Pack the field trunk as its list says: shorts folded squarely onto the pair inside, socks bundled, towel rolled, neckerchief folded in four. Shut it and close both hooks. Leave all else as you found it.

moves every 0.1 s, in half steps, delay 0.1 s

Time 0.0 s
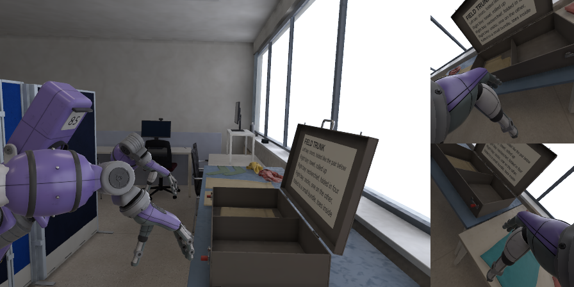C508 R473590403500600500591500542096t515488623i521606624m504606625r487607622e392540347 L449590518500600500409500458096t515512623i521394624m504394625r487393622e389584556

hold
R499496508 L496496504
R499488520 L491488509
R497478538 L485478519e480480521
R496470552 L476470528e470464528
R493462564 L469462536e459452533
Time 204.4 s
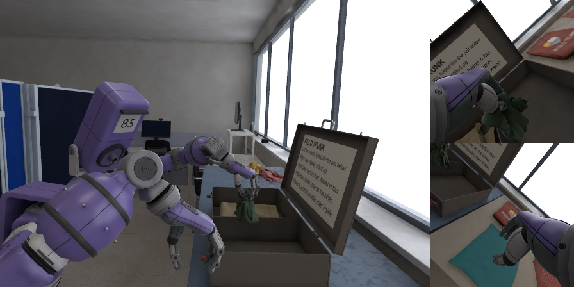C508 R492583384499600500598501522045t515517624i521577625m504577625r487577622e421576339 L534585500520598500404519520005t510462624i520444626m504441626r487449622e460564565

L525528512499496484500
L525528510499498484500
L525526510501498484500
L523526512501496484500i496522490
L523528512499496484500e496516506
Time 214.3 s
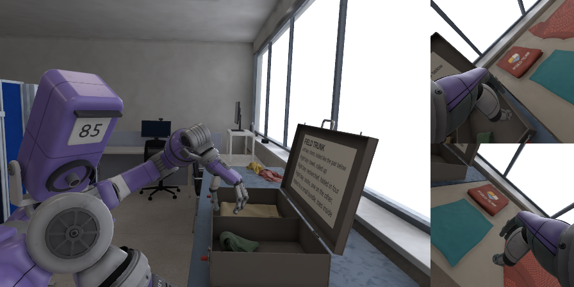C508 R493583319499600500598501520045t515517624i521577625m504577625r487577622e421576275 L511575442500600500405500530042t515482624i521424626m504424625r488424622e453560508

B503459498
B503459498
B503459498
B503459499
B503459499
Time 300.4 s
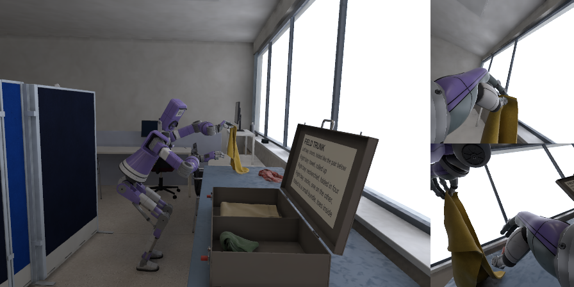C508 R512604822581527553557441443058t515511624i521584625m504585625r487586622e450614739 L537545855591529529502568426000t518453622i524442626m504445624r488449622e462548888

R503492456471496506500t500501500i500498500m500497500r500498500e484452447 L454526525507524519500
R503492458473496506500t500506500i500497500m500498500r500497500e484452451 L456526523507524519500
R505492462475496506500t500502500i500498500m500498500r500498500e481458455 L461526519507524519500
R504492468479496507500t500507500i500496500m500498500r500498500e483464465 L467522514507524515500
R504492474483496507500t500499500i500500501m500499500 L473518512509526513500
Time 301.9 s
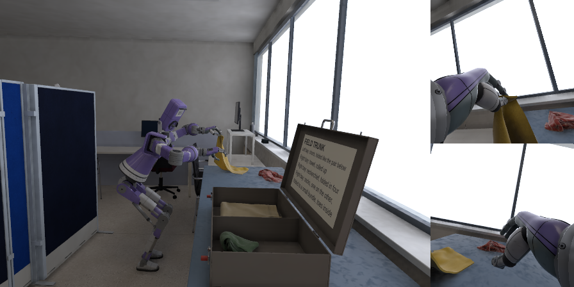C508 R515600799567564539573434484055t515512624i521582625m504582625r487582622e437589715 L511565864575562479434569470000t518453622i524443626m504446624r488449622e434559937

R505492484486496505500 L475526508509528513500
R505494484487496507500t500502500i500497500m500498500r500498500 L477526508509526513500
R507492484487494507500t500506500 L477530506511526511500
R509490485487492507500t500502500i500498500 L476536504513526511500
R509490483487492507500t500507500i500496500m500498500 L476540502515526511500
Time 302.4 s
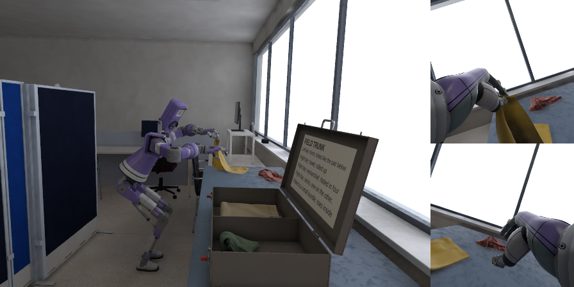C508 R517598795561572533577437495050t515515624i521580625m504580625r487581622e435584712 L504573866562572469423564494000t518453622i524443626m504446624r488449622e421565945

R509490481488492505500t500499500i500499500m500499500 L478544500517524511500
R511488483488492505500 L480546501515524511500
R513488485489490507500i500502500 L480546499515524511500
R513488487489490507500i500501500 L480548499517524511500
R511490487487492507500 L482546497517524511500
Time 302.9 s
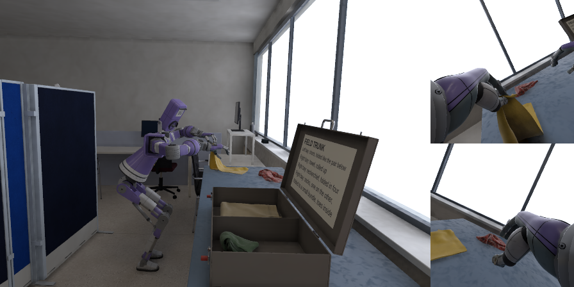C508 R519596790554579530581442509049t515515624i521579625m504579625r487580622e432579710 L498585866547582468419555521000t518453622i524442626m504446624r488449622e414569949

R511490489487492507500 L484548499515526511500e490502501
R511490491490490505500 L486548499515524511500e494498502
R509492491490492505500 L488550497515522511500
R507494492492494505500e502480502 L490558493515520509500
R508496497494496504500 L496568494513516509500
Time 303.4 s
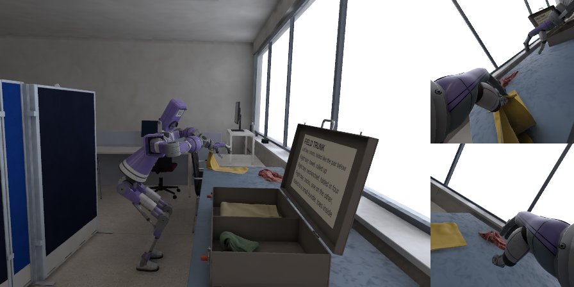C508 R522593787547585525583448521049t515515624i521579625m504579625r487580622e433575711 L493598865533590472421542545000t518453622i524442626m504447624r488449622e412570949

R510496499 L502576494513514509500
R508500501498498502500 L506578494514514507500
R508500501 L509574493512514507500
R506500500498498502500 L507568492512510507500
R504500500498498502500 L506556494510508505500
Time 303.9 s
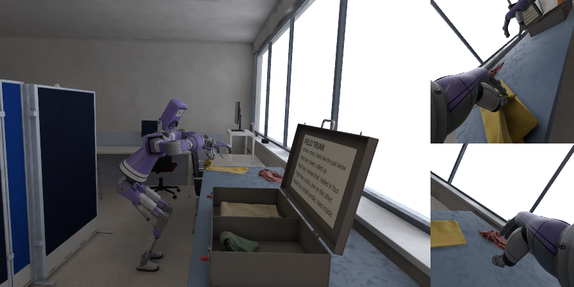C508 R524593787545586524583450524049t515515624i521579625m504579625r487580622e434572712 L494618864523595479426531559000t518453622i524442626m504447624r488449622e418572947

R504500500 L504542496508508503500
L502528498504504502500
L502514498502502502500
hold
hold
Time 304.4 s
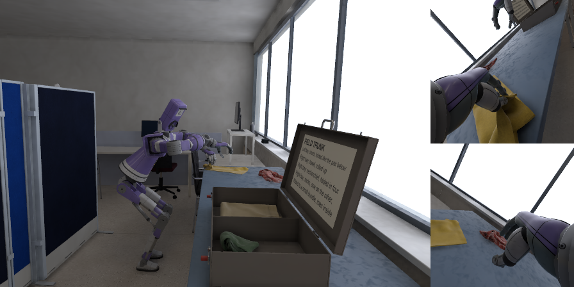C508 R524593787544587523583451525049t515515624i521579625m504579625r487580622e435572712 L495627863519597483428526564000t518453622i524442626m504447624r488449622e423574946

hold
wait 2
Lt501477487i495520491m500505497r500498500
Lt499495496i496507496m500496500r499491500
Lt498517502i499492499m500485501r500482500
Lt499526503i503487499m501482502
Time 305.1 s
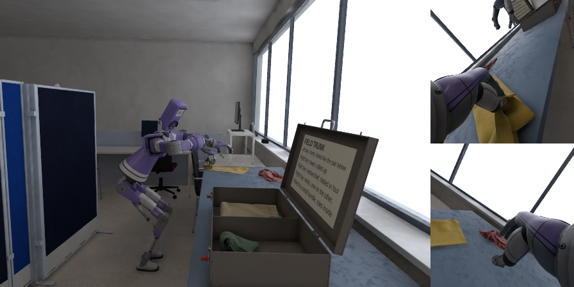C508 R524593787544587523583451525049t515515624i521579625m504579625r487580622e434572712 L495627863519597483428526564000t517453621i519441626m503446623r487444622e423573946

Lt498529503i501487499m501482502r501491499
Lt499516501i501491500m500492501r500493500
Lt500504500i500497500m500498500
hold
Lr500499500
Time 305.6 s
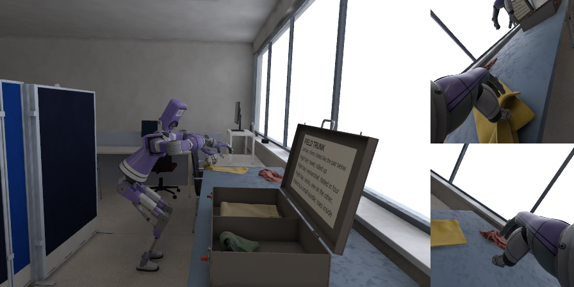C508 R524593787544587523583451525049t515515624i521579625m504579625r487580622e434572712 L495627863519597483428526564037t515480624i521427625m504427625r488428622e423573946

Lm500501500
hold
hold
hold
hold
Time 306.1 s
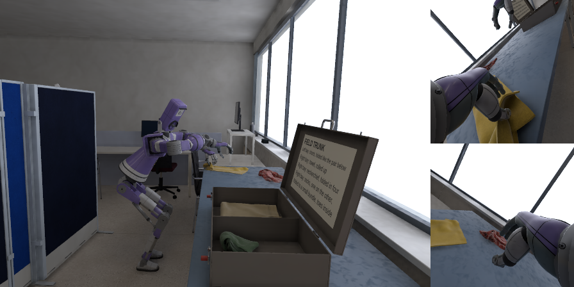C508 R524593787544587523583451525049t515515624i521579625m504579625r487580622e434572712 L495627863519597483428526564036t515479624i521427625m504428625r488428622e423573946

hold
hold
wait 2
R500502506498502500500 L500488500t500505500i500496500m500495500r500495500e500490500
R499504512496508502500 L500476500e498486500
R498506522496512502500 L500462500e492482501
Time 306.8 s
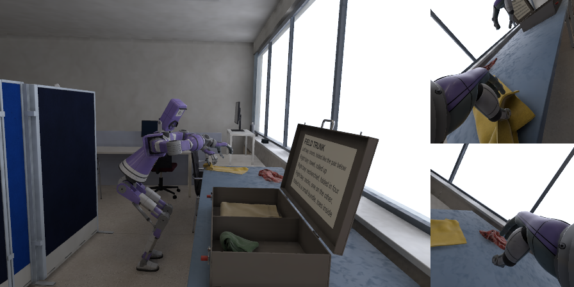C508 R524593787544587523584451525049t515515624i521579625m504579625r487580622e435572712 L495626863519597483428526564037t515479624i521427625m504427625r488427622e423573945

R498508530496516502500 L500450502
R493510536496520502500 L506444506
R489508539494520502500 L513440511500498500500t500502500i500497500m500497500r500497500
R485506537494516504500 L519452517496490496500
R482504533495514508500 L520464522495482492500
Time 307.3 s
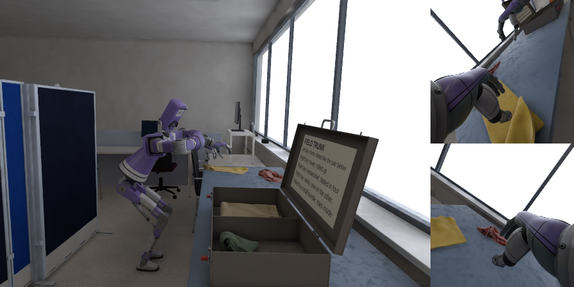C508 R523595795545588512587453514049t515515624i521579625m504579625r487580622e444572719 L496613864520597483427526564046t515484624i521423625m504423625r488422622e422568946

R473504534497514510500e532480534 L526468530495478490500
R469504538495512510500 L534468535495476490500
R469506540495512510500 L537470539495476490500
R471506540497512510500 L535470537495476490500
R473504538497510508500 L532472532495478490500
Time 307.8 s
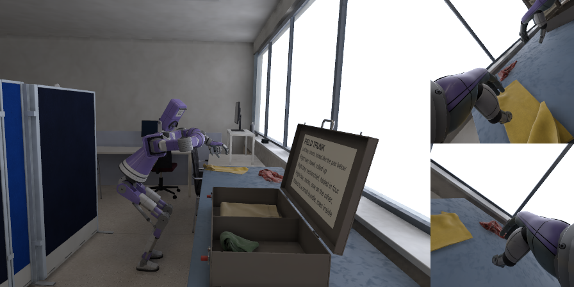C508 R516597804539592504592460505049t515515624i521579625m504579625r487580622e452568728 L504604872531594483419535547049t515485624i521421625m504420625r488420622e418569947

R476502530495508508500 L528476528495482492500
R482504523498508506500 L520482522496488494500
R489502515498506504500 L513488515498492496500e498494500
L506494506498494498500e498494500
hold
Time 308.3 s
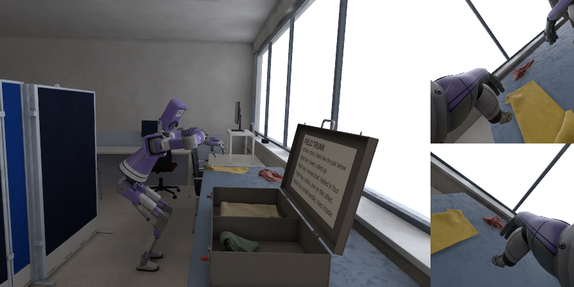C508 R510598811534594499594466498049t515515624i521579625m504579625r487580622e458565737 L511598879539591484416542534049t515485624i521421625m504420625r488420622e418568947

R500502500
hold
hold
hold
B504501500
B515503500
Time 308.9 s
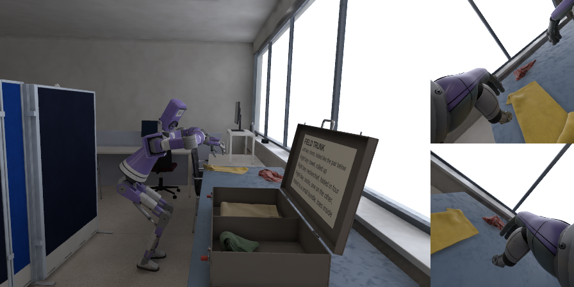C508 R510598811534594499594466498049t515515624i521579625m504579625r487580622e458565737 L511598879540590484416543533049t515485624i521421625m504420625r488420622e418568947

B531505500
B545507500
B554509500
B557510500
B553509500
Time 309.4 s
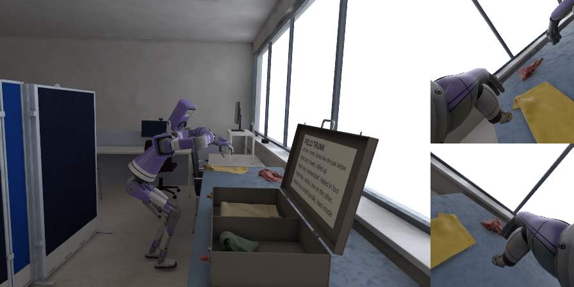C508 R530598815534594499594466498049t515515624i521579625m504579625r487580622e475565740 L531598883540591484416543533049t515485624i521421625m504420625r488420622e434568950

B543507500
B530505500
B514502500
hold
hold
